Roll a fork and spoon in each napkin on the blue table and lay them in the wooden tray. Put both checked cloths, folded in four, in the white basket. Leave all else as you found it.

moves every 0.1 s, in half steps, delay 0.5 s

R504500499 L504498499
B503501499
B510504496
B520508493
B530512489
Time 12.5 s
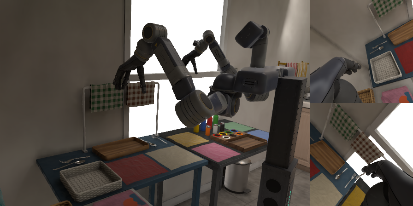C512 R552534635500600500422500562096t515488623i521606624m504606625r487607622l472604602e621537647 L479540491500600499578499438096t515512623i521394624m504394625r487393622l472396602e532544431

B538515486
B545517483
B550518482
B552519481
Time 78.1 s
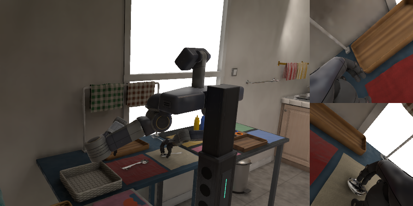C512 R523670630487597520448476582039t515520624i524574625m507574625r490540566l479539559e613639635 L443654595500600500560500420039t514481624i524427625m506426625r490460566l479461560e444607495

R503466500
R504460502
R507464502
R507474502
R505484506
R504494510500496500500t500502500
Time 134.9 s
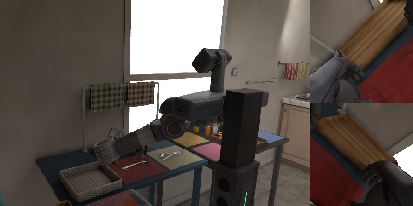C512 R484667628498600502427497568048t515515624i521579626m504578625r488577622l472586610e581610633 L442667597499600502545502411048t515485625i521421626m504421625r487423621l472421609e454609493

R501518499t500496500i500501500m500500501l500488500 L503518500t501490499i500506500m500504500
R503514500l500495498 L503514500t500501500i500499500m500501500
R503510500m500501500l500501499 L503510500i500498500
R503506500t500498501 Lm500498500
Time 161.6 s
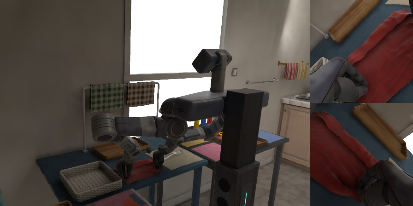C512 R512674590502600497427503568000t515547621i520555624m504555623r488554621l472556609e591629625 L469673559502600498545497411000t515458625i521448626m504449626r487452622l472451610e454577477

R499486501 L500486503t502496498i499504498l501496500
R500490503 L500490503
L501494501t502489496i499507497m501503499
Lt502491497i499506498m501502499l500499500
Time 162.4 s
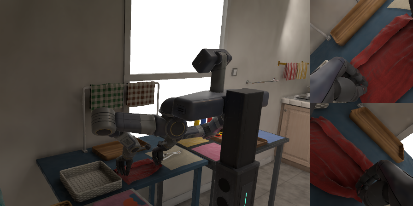C512 R511669592502600497427503568000t515547621i521555625m504553623r488552621l472554609e589626626 L468669561502600498545497411000t514457624i521448626m504450625r487449622l473448609e453571479

Rr500499500l500499500 L504500498t500506500i500494501m500492501r500492501l498492501
Rt500497503i500496501m500498502 L507500495503500503500t500520501i500482501m500482501r500482501l498482501
Rt501503499i500495498m500499500 L507500493t500527501i501476500m500479501r500479500l500476500
Rt502513495i499491496m500496498 L507500493503500503500t500523499i500479499m500479499l501483500
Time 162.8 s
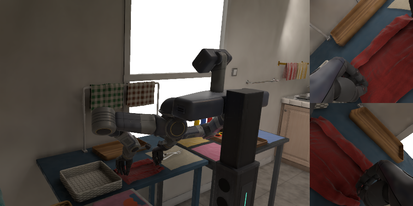C512 R511669592502600497427503568000t515547621i521555625m504553623r488552621l472554609e589626626 L468669561502600498545497411000t514457624i522448626m504450625r487449622l473447609e454571479

Rt502518493i499489496m500495498 L507500495t500512499i499487498r500490499l501490499
Rt501509497i499493498m500498499 Lt501504499r500492499l501495499
Rt501502499i500495499m501500500
Lt501498500i500502499m500501500r500499500l501500499
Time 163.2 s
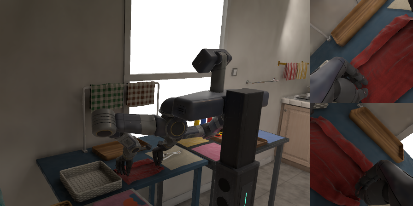C512 R511669592502600497427503568000t515542625i521553626m504552625r488551621l472553609e589626626 L468669560501600499545499411023t514473625i522434628m504435626r487434623l471431611e454573477

Rt501502499i500496499 Li500502500l500501500
Rm500499500 L501498501501500501500i500501500m500501500r500501500
L500498503t500497500i500501500r500502500l500502500
L500498503501500501500t500488498i500506499m500503499r500504500l500504500
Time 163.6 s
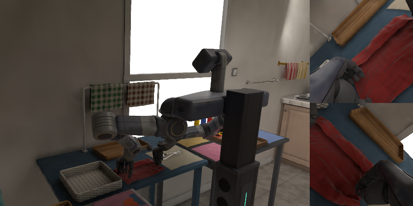C512 R511669592502600497427503568000t514545624i521553626m504551625r488551621l472553609e589626626 L469669560500600500545500411048t515485624i521422626m504422625r487423621l472421610e455575475

L502500504501500501500t500499500i500501500m501500500
Ri500497499 L502500504501500501500t500491499i500505500m500503500r500505500l500504500
L500498503501500501500t500501501m500503501r500503500
L500498503503500503500t500499501m500504501r500503500l500503500
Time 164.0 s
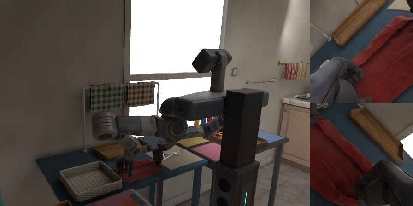C512 R511669592502600497427503568000t515543624i521552626m504551625r488551621l472553609e589626626 L469669560500600500545500411044t515482624i521423625m504423625r487423621l472421609e455575475

Lt500500501i500503500m500504500r500502500l500503500
L501498501501500501500t500499500i500501500m500501500r500504500l500504500
L502498504501500501500t501491498i500505499m500503499r500503500
L502500504501500501500t500497500i500503500m500504500r500503500l500503500
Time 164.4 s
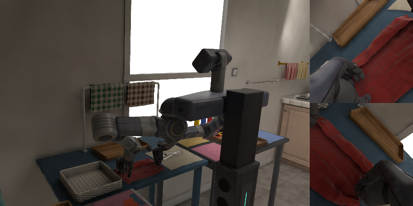C512 R511669592502600497427503568000t515543624i521552626m504551625r488551621l472553609e589626626 L468669561499600501545502411034t515475624i521427625m504425625r487428621l472426609e455576475

L500500503501500501500t500498500i500503500m500505500r500503500l500503500
L500498503501500501500t499501501i500502501m500504500r500502500l500502500
L501498501t500497500i500501500m500501500
Lt501487497i500506499m500502499
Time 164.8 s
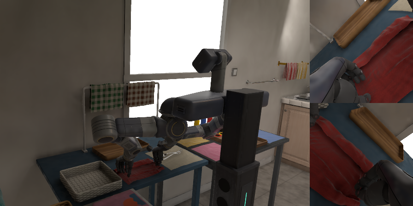C512 R511669592502600497427503568000t515543624i522552626m504551625r488551621l472553609e589626626 L468669561498600503545503411030t515475624i521431625m504429625r487432621l472430609e455577474

Lt500496499i500503499m500501500
Lt501490497i500506499m500504499
Lt499508502i500497501m500501501
hold
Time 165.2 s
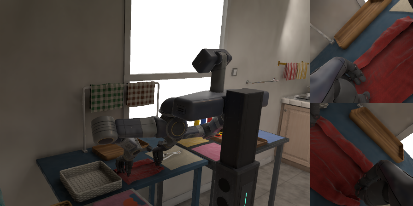C512 R511669592502600497427503568000t515543624i522552626m504551625r488551621l472553609e589626626 L468669562497600504545505411022t515472624i521434625m504434625r487435621l472433609e455579474

hold
Ri500498499
Lt500501500
hold
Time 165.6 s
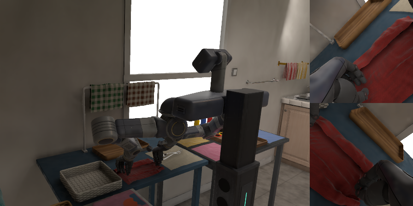C512 R511669592502600497427503568000t515543624i522552626m504551625r488551621l472553609e589626626 L468669562497600504545505411010t516463622i521439624m504436625r487435621l472433609e455579474

Rt500503499 Lt500504500i500496500m500496500r500496500l500496500
R503498500501500501500t500497500i500503500m500505500r500505501l499505501 Lt500512500i500488500m500488500r500488500l500488500
R504498498503500503500t500486501i500514502m500514501r500512501l499511501 L504500496t500514500i500486500m500486500r500488500l501488500
R504498498503500503500t500479500i500518500m500518500r500517501l501516500 L505500494r500490500l501490500
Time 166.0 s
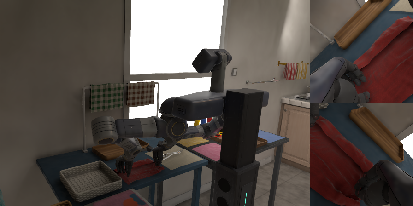C512 R511669592502600497427503568000t515543624i522552626m504551625r488551621l472553609e589626626 L468669562497600504545505411021t515471624i521435625m504436626r487435621l472433609e455579474

R504498498503500503500t500481500i499518500r500512499l500513500 L507500493r500495500l500495500
R504500498503500503500i499509499m500509500r500509499l501508500 L508500491
R503500497503500503500i499504499r500506500l500507500 L509500490
R504500496503500503500t500499500i500500499r500505500 L509500490
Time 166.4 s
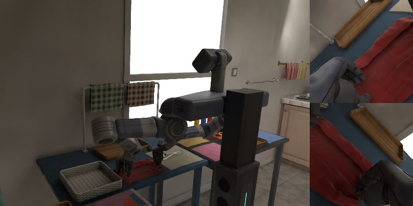C512 R511669592501600498427502568001t515540624i522556626m504556625r487556622l471557610e589626626 L468669562497600504545505411040t515480625i521425626m504426626r487425622l472423609e455579474

R504500496503500503500m500501500 L508500488
R505500497503500503500 L509500487
R505500497503500503500 L511500488
R505500497 L508500491
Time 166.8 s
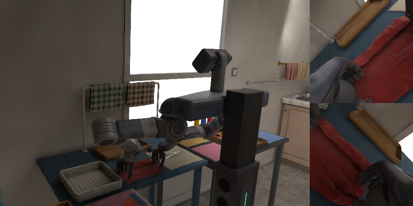C512 R511669592500600501427499568035t515521624i521572626m504571625r487570621l472571610e589626626 L469669560497600504545505411050t515485624i521421625m504421626r487420622l472418609e456580471

R504500498501500501500 L507500493
R503502497501500501500 L505502494
R503502497501500501500 L504504496
R503506500 L503506497
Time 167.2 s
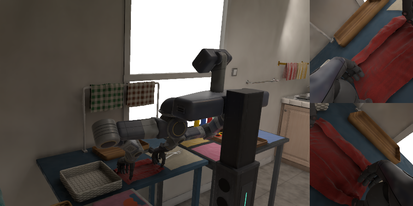C512 R512669591498600503427497568036t515521624i521572625m504572625r487572621l472574610e589627626 L470670558497600504545505411050t515485624i521421625m504421626r487420622l472418609e458580469

R503510500 L503508500
R503514500 L503510500
R503516500 L503512500
R503516500 L503510500
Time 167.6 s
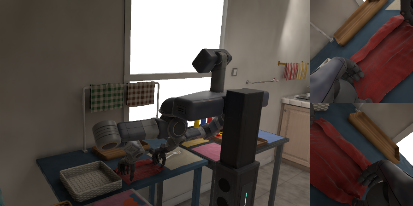C512 R512669591497600504427495568036t515521624i521572625m504572625r487573621l472574610e589627626 L471670557497600504545505411050t515485624i521421625m504421626r487420622l472418609e459581467

R503512500 L503508500
hold
Rt501500501
hold
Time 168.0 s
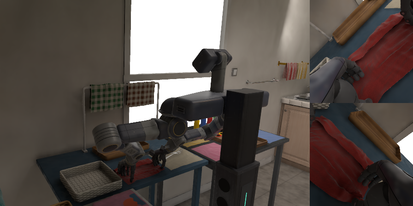C512 R512672591497600504427495568036t515521624i521572625m504572625r487573621l472574610e590628625 L471673556497600504545505411050t515485624i521421625m504421626r487420622l472418609e459584467

Lt502501501
Rt501501500m500499500r500497500l500497500 Lt502499501m500501500r500503500l500503500
R501508501501500501500t501505499i500497499m500498499r500494500l500494500 L500506500t502494500i500503500m500502500r500506500l500507500
R500508500503500503500t501511498i500494499m500497499r500494500 L499508501503498503500t502488498i500506499m500503499l500506500
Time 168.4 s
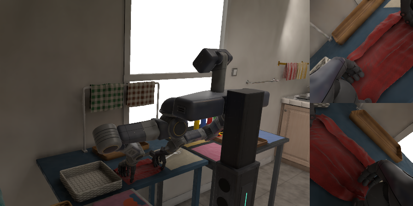C512 R512673591497600504427495568035t514522624i521572625m504572625r487573621l472574610e591628625 L472673556497600503545504411049t514485624i521421625m504421626r487420622l472418609e459584468

R499508501506500503500t502519495i499490498m500495498 L497508503504498504500t502480497i500510499m500505499
R499508504506500503500t502520495i499491498m500495499 L497508503507500504500t503477496i500510499m500506499r500502500l500502500
R499506504504500504500t502520494i500490498m500494499r500498500l500498500 L496508504t503477494i500511498m500507498r500503500l500503500e511520485
R500502500504500504500t501509498i500495499r500497500l500497500 L499504504504500504500t502480494i500511498m500509499r500506500l500505500e505514491
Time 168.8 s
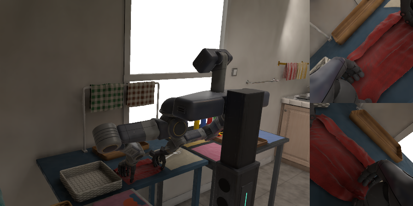C512 R512673591497600504427495568035t515522624i521572625m504571625r487571621l472573610e591628625 L471673556497600503545504411049t514485624i521421625m504421626r487422622l472420609e458584468

Rt501508498i500494499m500495500r500496500l501496500 L502502504504500504500t501490497r500507500l500506500
R504500498503500503500t500503500i500496500r500496500l501495499 L501500501504500504500t500500501i500503500r500506500l500506500
R503500500503500503500t500499501i500498500r500496500 L500500500504500504500t498522507i500491503m500497502r500499500l500499500
R500500500503500503500t500497502i500498500m500498500r500496500l500496500 L501500501t498520507i500491503m500498502r500499500l501500500
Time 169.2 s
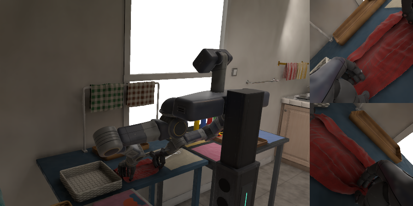C512 R512674591495600507427492568006t516542619i520561623m504565623r487566621l472568610e591629625 L471674557496600506545507411018t516463620i521433624m504428624r487427622l472426609e460587466

R500502500503500503500t499495502i500499500r500496500l500497500e495494503 L500500503503500503500i500491503
R500502500503500503500t499495502i500500501m500500501 L501504501503498503500t499510503i500501500m500503500r500503500l500503500
R500502500503500503500 L500506500503498503500t499502501i500505499m500502499r500506500l500506500
R501502501504500501500t499495503i500501501l500499500 L500506500503500503500t500495499i500509498m500503499r500506500
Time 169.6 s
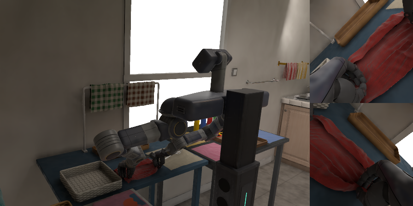C512 R512674591493599509427489568001t516545620i521559624m504561624r487562621l473563609e591629625 L470674558493599509545511411003t517455618i521440623m504435624r487434622l472432609e461589465

Rt499494502r500499500 Lt501489497i500510497m500504498
Rt499494502l500498500 Lt501490497i500507498m500503499
Rm500499500r500498500 Lt499512503i500496501m500499501r500497500l500496500
Rt499494502 Lt498519505r500496500l500496500
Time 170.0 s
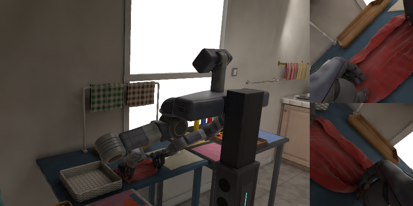C512 R511674592491599511428486568003t516542621i521559624m504561625r487557621l473560609e590628625 L470673559491599512545514412016t516465622i521433625m504434625r487435622l472433610e463592462

R504504498500500500500t499494502 Lt498522505i500493502m500498501
Ri500501500 Lt498521505i500498501
Rt499493502 Lt499520504
Lt499520504
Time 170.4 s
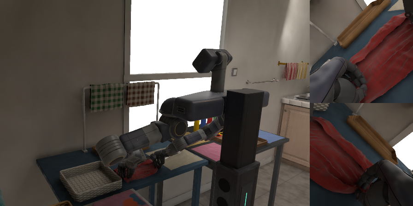C512 R511674592491599512428485567005t516541622i521560625m504561625r487557621l473559609e590628625 L470674559491599512545515412001t517455620i521442623m504437624r487439622l473436609e464594462

Lt499520503
Lt499520503
Lt500519503
hold
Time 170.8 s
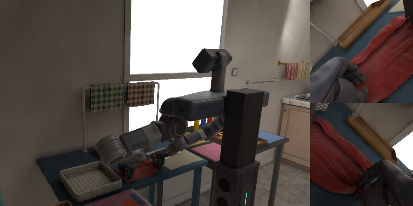C512 R511674592490599512428484567004t516541622i521560625m504560625r488555621l473558609e590628625 L470673559490599513544516412015t515465623i521435625m504435625r487435622l472433609e464593462

hold
Lt501516502
hold
hold
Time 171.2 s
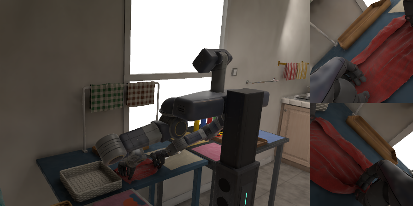C512 R511674592490599513428484567005t517541622i521561625m504560625r488555621l473558609e590628625 L470673559491599513544516412020t514470624i521435626m504435625r487435622l472433609e463593462

Lt501514501
Lt502513501
Lt502512501
Lt502511501
Lt502510501
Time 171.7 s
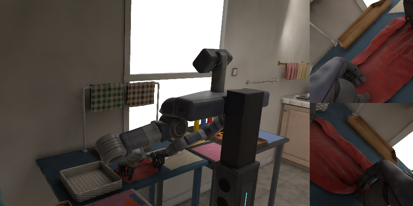C512 R511674592490599513428484567005t517541622i521561625m504560625r488555621l473558609e590628625 L470672559491599512544515412023t514474625i521435626m504435625r487435622l472433609e463592462

hold
Rt499496502i500499500 L500512497t502509501
Rt499500501i500496500m500498500 L500508497499500499500
Rt500505499i500493498m500497499 L500502497t502508501
R503502500501500501500t501512495i500490496m500495498l500499500 L501496496497500497500
Rt501513495i500491497m500495498r500499500l500498500 L503492497497500497500t501515501i500492500m500492500r500492500l500492500
L501490499497500497500t500522499i500484500m500484500r500485500l501487500
L503492497497500497500t499512499i500482500m500483500l500482500
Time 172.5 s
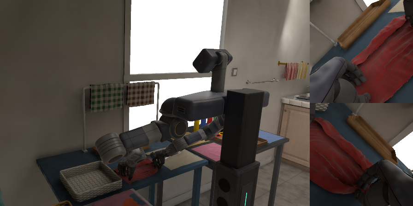C512 R511674592490599512428484567003t516541622i521560625m504559625r488555621l473558609e590628625 L470673559491599511544514411023t515474624i521435626m504435625r487435622l472433609e462591463

R501500499501500501500m500495499r500499500l500499500 L504496498497500497500t498503499i500487500m500487500r500487500
Rt501513495r500499500 L504498498496500499500m500494500r500493500
Ri499490496 L504498496494500497500t499497500
R503500500r500499500l500499500 L505500497496500496500
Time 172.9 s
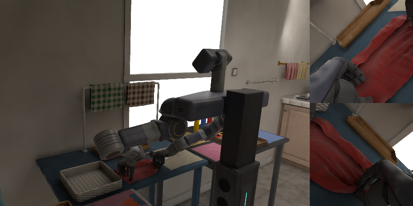C512 R511674592490599513428484567000t516543621i521558625m504557624r487555621l472557609e590628625 L470672558493599509545511411038t517485626i521432626m504431625r487431622l472429610e461588464

Rm501495498r500499500 L505500497496500496500
Ri499489496
L504498498499500499500
L504500498499500499500
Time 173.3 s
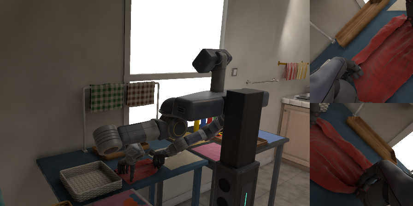C512 R511674592489598514428483567000t516543622i522558625m504557625r488554621l472555609e590628625 L470671558495600506545507411061t515492625i521416626m504416625r487415622l472413610e459584467

L503504500
L503506500
Rt501514494 L503508500
L501510499
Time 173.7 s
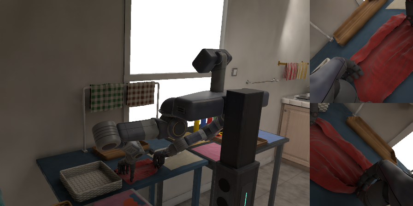C512 R511674592489598514428483567000t516543622i522558625m504557625r488553621l472554609e590628625 L471671557497600504545504411061t515491625i521415626m504416625r487415622l472413610e458582468

L501510499
hold
L500506500
hold
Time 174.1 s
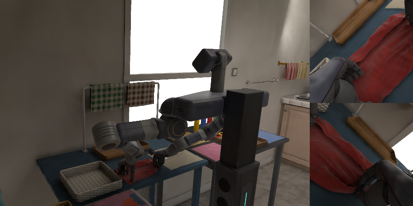C512 R511674592489598514428483567000t517543622i522558625m505557625r488553621l472554609e590628625 L471672557498600503545504411061t515491625i521415626m504416625r487415622l472413610e458582469

Lt501499500
hold
Lt501498500r500504500l500504500
L501506496503500503500t501490500i500505500m500503500r500505500l500506500
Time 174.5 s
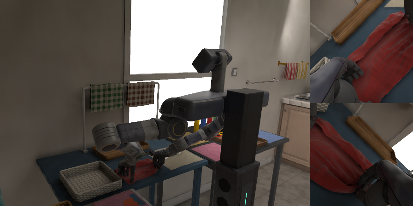C512 R511674592489598514428483567000t517543622i522558625m505557625r488553621l472554609e590628625 L471673557498600503545503411061t514492624i521415626m504416625r487415622l472413610e458584469

L501506496504500504500t502482498i500509499m500505499r500505500
L501508496t502472496i500514499m500508499r500503500
L501510499504500504500t502476496i500511498m500508499r500505500l500503500
L500508500507498504500t500506501i500497500m500501501r500501500l500500499
L500506497i500495501m500500501r500501500l500501500
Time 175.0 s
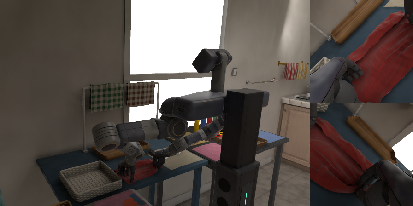C512 R511674592489598514428483567000t517543622i522558625m505557625r488553621l472554609e590628625 L471673557498600502545503411061t514492624i521415626m504416625r487416622l472414610e457583469

L501506496503500503500t499520504
L503508494503500503500t499519503i500501500m500502500r500503500l500503500
L504508493503500503500t499519503i500502500
Lt500510502i500501500m500501500r500506500l500505500
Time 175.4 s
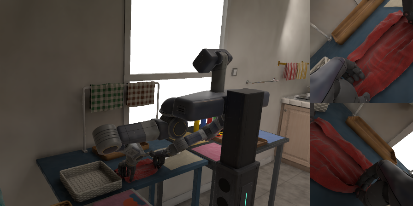C512 R511674592489598514428483567000t517543622i522558625m505557625r488553621l472554609e590628625 L472674557496600505545506411026t516467621i521429624m504424624r487423622l472420610e460587466

L501512496503500503500t500498501i500504500m500501500l500504500
L500512497t501489498i500508499m500504499l500504500
L499512499503498503500t502480495i500512498m500506499
Li500510498m500506499r500502500l500503500e507520498
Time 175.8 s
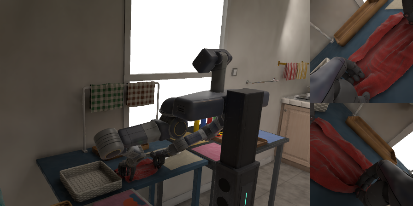C512 R511674592489598514428483567000t517543622i522558625m505557625r488553621l472554609e590628625 L471673557495600508545509411035t515474623i521424625m504424625r487424622l472422609e462589463

L497508503503500503500t502483495i499510498m500507499r500504500l500504500
L500502503503500503500t501489497i499509498m500507499r500505500l500505500
L500502500503500503500m500506499r500506500l500505500
L500502500503500503500t500493498i500508498m500505499r500505500l500505500
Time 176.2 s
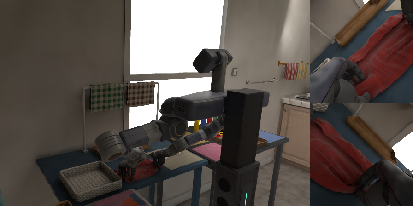C512 R511674592489598514428483567000t517543622i522558625m505557625r488553621l472554609e590628625 L472673556494599509544511411027t515470622i521430625m504427625r487429622l472427609e463590462

L499502501t500495499r500505500l501504500
L499502501501500501500t500499500i500506499m500502500l501504500
Lt499503502i500503500m500501501r500503500
Lt499506503i500501500m500500501l500502500
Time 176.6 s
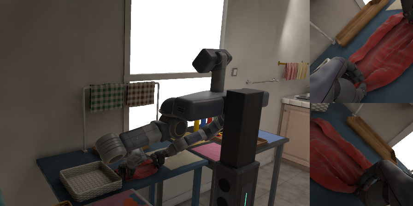C512 R511674592489599514428483567000t517543622i522558625m505557625r488553621l472554609e590628625 L471674557492599511545513411001t517452618i520439623m504435623r487433622l472431609e464593461

Lt499507503i500500501r500502500l500502500
Lt499507503i500499501r500502500
Lm500500501
Lt499509503r500499500l500499500
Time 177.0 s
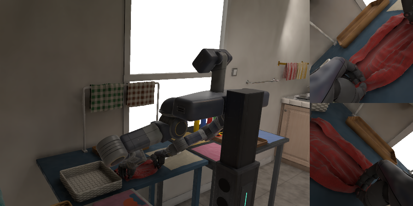C512 R511674592489598514428483567000t517543622i522558625m505557625r488553621l472554609e590628625 L471674557491599513544515412000t517453619i521439624m504438623r487438622l473436609e465593460

Lt498511504r500499500l500499500
L503502497t499504502i500501500r500501500l500501500
Lt500496499i500506498m500502499l500502500
Lt501489495i500510497m500505498r500502500
Lt501490496i500508497r500502500l500502500
L501502501
Lt501490496
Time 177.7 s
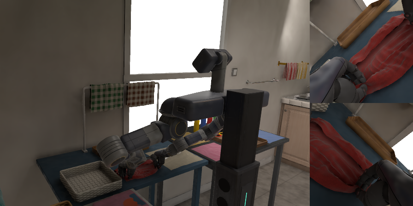C512 R511674592489598514428483567000t517543622i522558625m505557625r488553621l472554609e590628625 L471674558491599513544516412002t516456621i521440625m504438625r487440622l473438609e465594460

Li499509498
L501500499
Li499509497m501502500r500501500
Lt501489495i500510496l500501500
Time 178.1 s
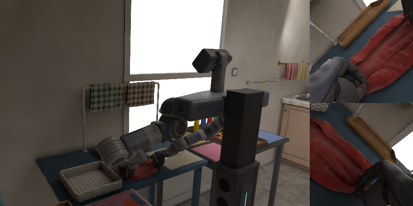C512 R511674592489598514428483567000t517543622i522558625m505557625r488553621l472554609e590628625 L471674557491599513544515412000t517454621i521441624m504442624r487443622l472441609e465593460

Lm500503499
Lr500501500
Lm500502499l500501500
Li499510497
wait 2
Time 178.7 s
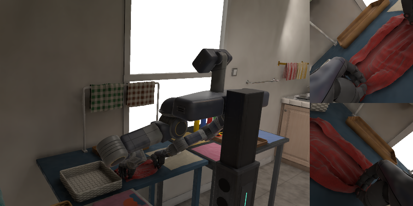C512 R511674592489598514428483567000t517543622i522558625m505557625r488553621l472554609e590628625 L471674557491599513544516412000t517454621i521441625m504442624r487444622l472442609e465593460

Le504508498
Lt501488495e522528485
Le537544474
Le545550471
L501500501i499511496m500502499r500501500e547552475
Ll500501500e548554479
L500500500e549550485
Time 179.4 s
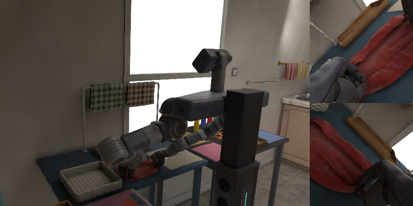C512 R511674592489598514428483567000t517543622i522558625m505557625r488553621l472554609e590628625 L471674557491599513544516412000t517454621i521442625m504443624r487445622l472443609e466594460

R501496501499500499500 L499494501497498500500e517522496
R499490504496500496500 L497488503496498499500e482490508
R497484506494500495500 L497484506496500496500
R497482506493500493500 L496482507496500496500
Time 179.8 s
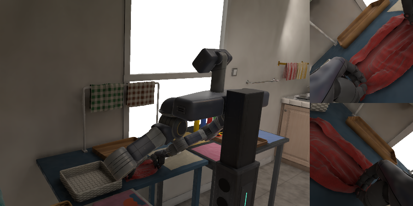C512 R511674592489598514428483567000t517543622i522558625m505557625r488553621l472554609e590628625 L471674558491599513544515412000t517454621i521441625m504443624r487445622l472443609e477607452

R498482509491500495500 L495480509494500495500
R495482512491500495500 L493478510493500496500
R494480513493500493500 L491480513493500496500
R492480515493500493500 L488480516493500493500
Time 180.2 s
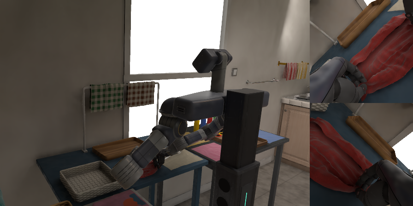C512 R511673592491599512428485567000t517543622i522558625m505557625r488553621l472554609e590628625 L470673558492599511545514412000t516454621i521441625m504443624r487446622l472444609e478608452

R491482519491500495500 L487480518491500492500
R490482520491500495500r500499500 L485480519490500493500
R490486520490500493500 L486482522490500493500
R488488519490500493500 L484486524490500493500
